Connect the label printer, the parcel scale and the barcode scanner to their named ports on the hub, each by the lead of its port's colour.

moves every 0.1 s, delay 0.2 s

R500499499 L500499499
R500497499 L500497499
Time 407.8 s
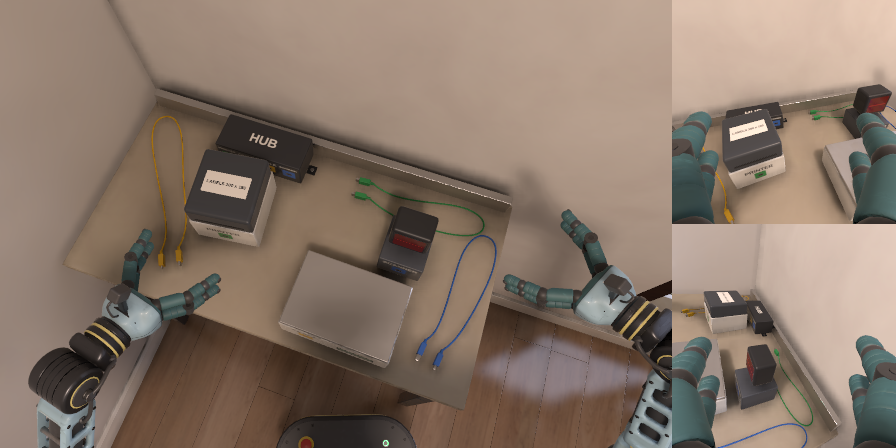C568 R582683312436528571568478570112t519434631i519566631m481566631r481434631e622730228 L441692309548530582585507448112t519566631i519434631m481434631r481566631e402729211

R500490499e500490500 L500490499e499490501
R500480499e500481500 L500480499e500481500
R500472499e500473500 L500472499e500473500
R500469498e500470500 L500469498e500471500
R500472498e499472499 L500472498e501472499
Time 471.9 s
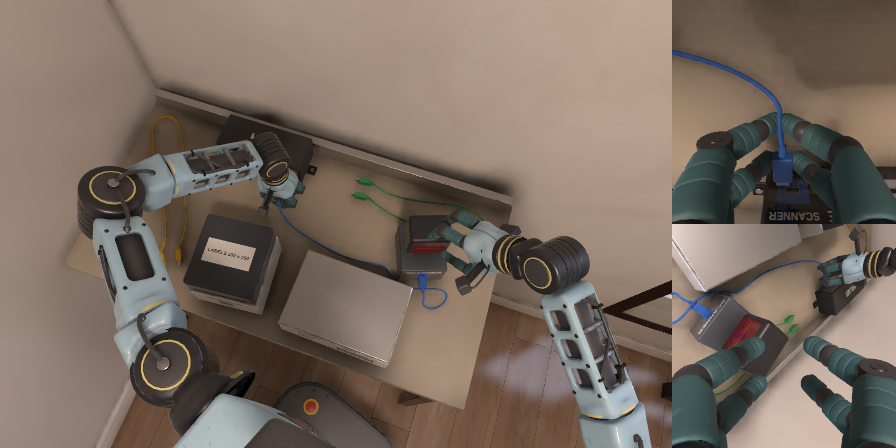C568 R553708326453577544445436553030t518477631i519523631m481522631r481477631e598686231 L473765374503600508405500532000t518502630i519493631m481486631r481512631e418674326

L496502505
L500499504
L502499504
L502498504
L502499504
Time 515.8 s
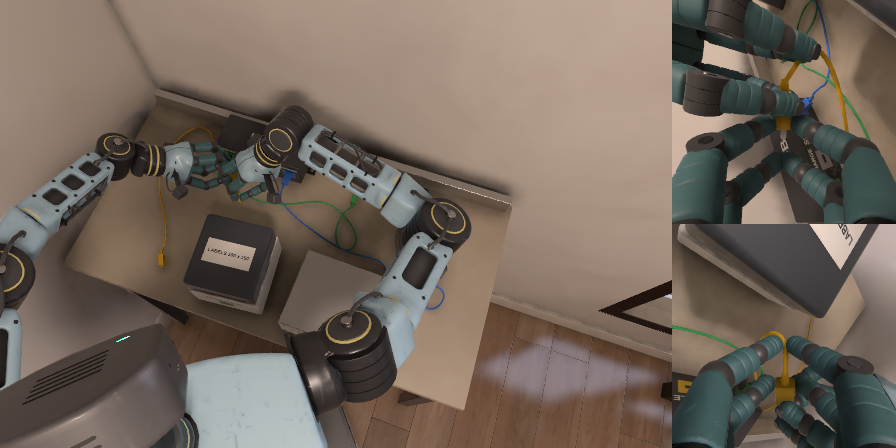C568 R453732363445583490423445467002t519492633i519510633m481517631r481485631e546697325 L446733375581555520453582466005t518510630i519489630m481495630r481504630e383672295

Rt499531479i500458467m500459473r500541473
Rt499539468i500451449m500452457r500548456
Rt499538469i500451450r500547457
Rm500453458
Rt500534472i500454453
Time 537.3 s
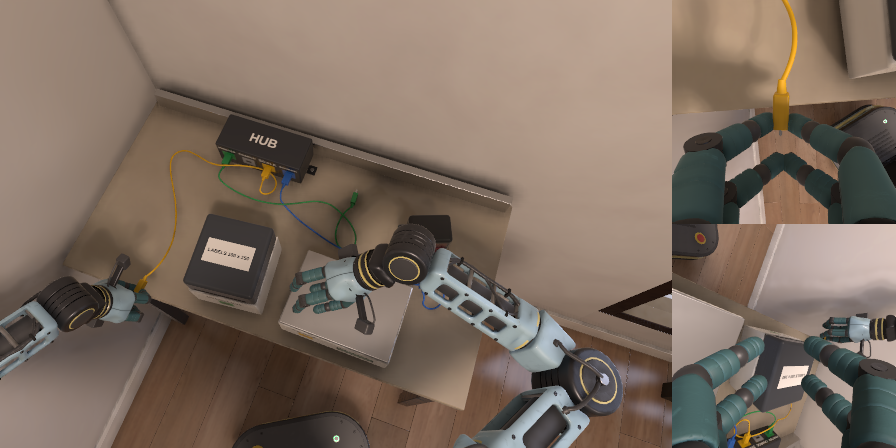C568 R492712301430571487430429487031t519477631i519524631m481523631r481477631e591690264 L400749304506595529583511445005t518508630i519487631m481495628r481505628e356670231

L509483476507539515500
L516483484506540515500
L525482493504540513500e501491505
L532482499503541511500e505488516
L539482503503540508500
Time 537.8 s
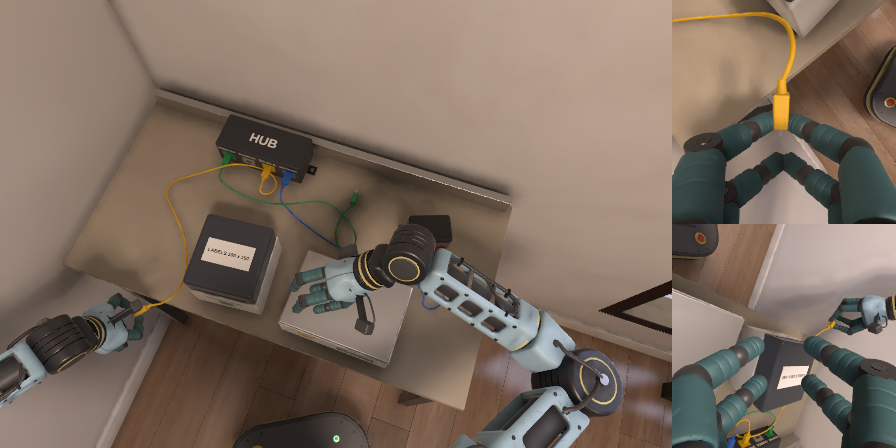C568 R492712301430571487430429487031t519477631i519524631m481523631r481477631e591691264 L405743297505594535542530414005t518508630i519487631m481495628r481505628e353669223

L545481505505540505500
L549480505505539500500
L552481505505539497500
L553481506504539495500
L553482507503538493500
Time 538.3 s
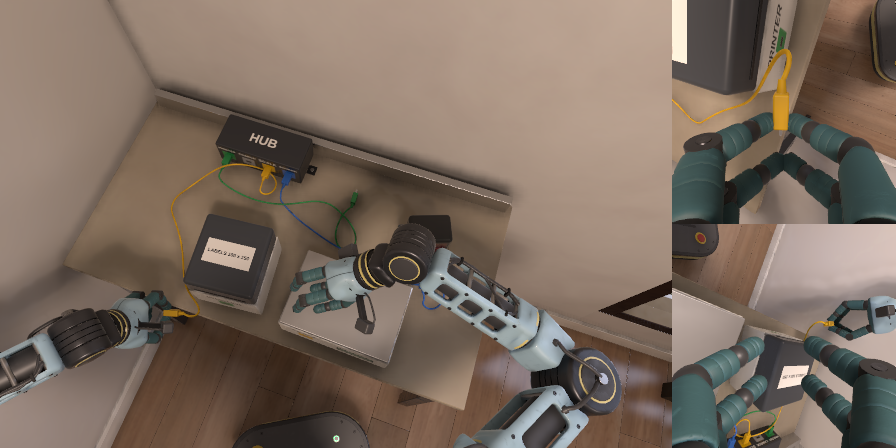C568 R492712301430571487430429487031t519477631i519524631m481523631r481477631e591691264 L426734299521592533482537409005t518508630i519487631m481495628r481505628e357665232

L552483507502537492500e516495529
L551484507502537491500e518498530
L552485506502536490500e520503531
L553487506502536488500e521509531
L554488507503535487500
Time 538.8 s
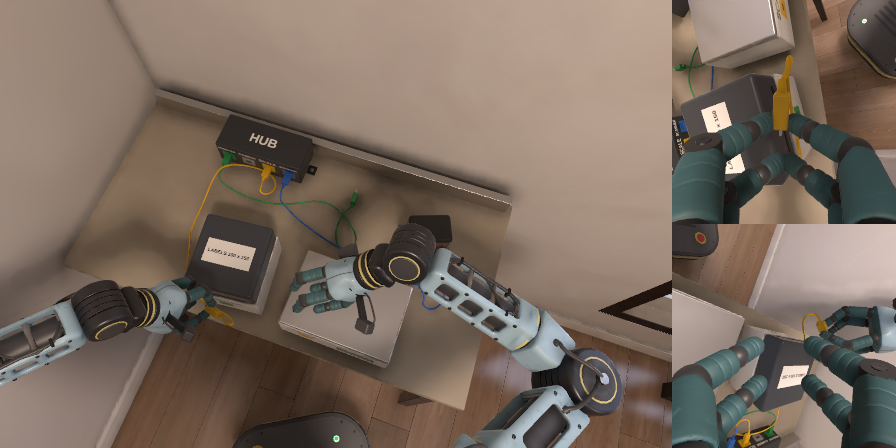C568 R492712301430571487430429487031t519477631i519524631m481523631r481477631e591690264 L448728302545587518442544431005t518508630i519487631m481495628r481505628e363663244

L553489510503535486500
L550492514504534485500
L547493518505533483500
L545494521506532482500
L542495521506530482500
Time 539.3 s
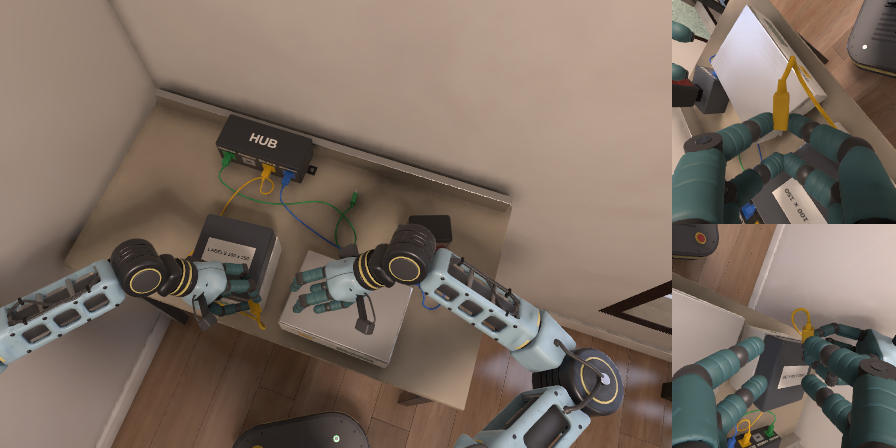C568 R492712301430571487430429487031t519477631i519524631m481523631r481477631e591690264 L467724307563578496427557463005t518508630i519487631m481495628r481505628e375671259

L530496515505522487500
L516498507
hold
hold
hold
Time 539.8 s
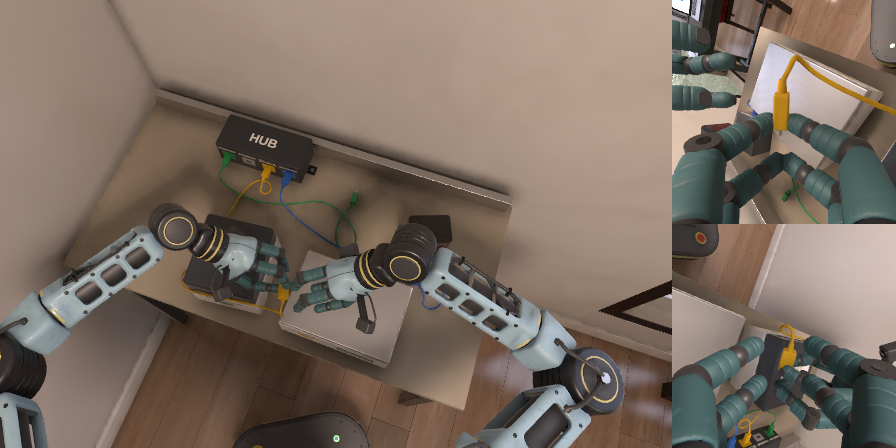C568 R492712301430571487430429487031t519477631i519524631m481523631r481477631e591690264 L479722313572567481430571488005t518508630i519487631m481495628r481505628e388680266

hold
hold
R495503498501507500500t500499500m500501500r500499500
R489507497501514499500
R485510495501520499500
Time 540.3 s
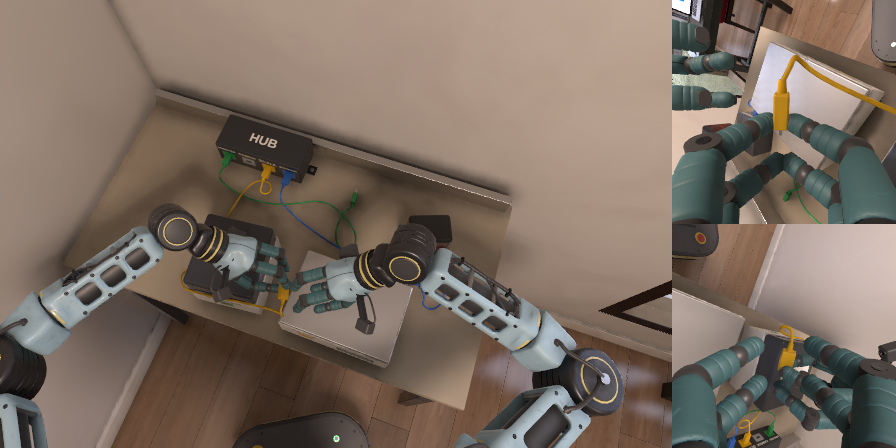C568 R492712301430571488430429488031t519477631i519524631m481523631r481477631e591690264 L479722313572567481430571488005t518508630i519487631m481495628r481505628e388680266

R483510495501521500500r500499500
R483510495502522500500
R483510496502520500500
R484510496501515500500
R485510496500509500500
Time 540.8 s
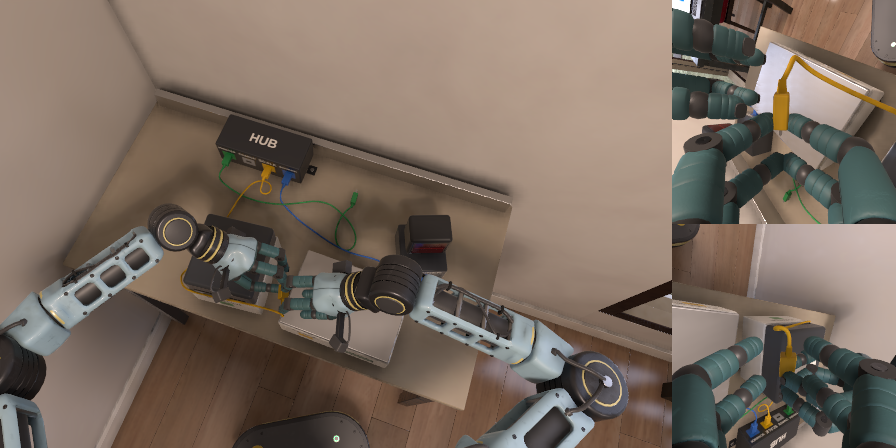C568 R486717300431572510429430508032t519476631i519524631m481524631r481476631e592691262 L479722313572567481430571488005t518508630i519487631m481495628r481505628e388680266

R486511496
R487511497501502500500
hold
R495504498
R498500498500500500500
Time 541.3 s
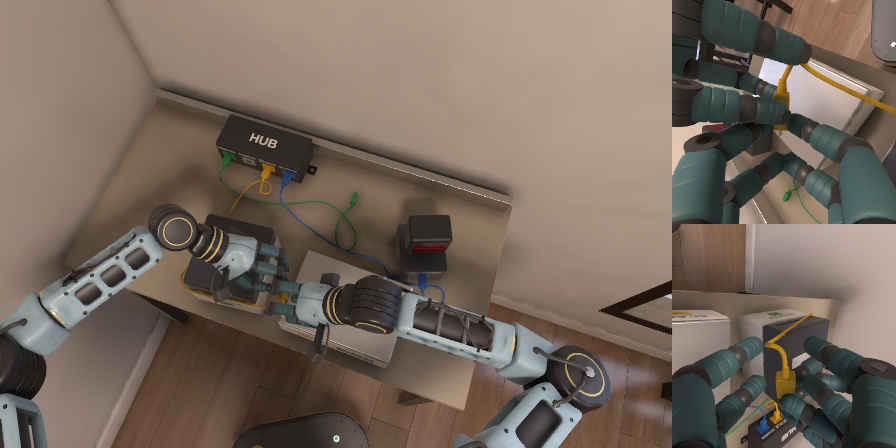C568 R480721299432571516430430513032t519476631i519524631m481524631r481476631e588695265 L479722313572567481430571488005t518508630i519487631m481495628r481505628e388680266

Rt500505500i500495500m500495500r500505500 Lt501479488
R500499499
Rt500505500m500495500r500505500
Rt500505500i500495500m500495500r500505500
Rt500505500i500495500m500495500r500505500
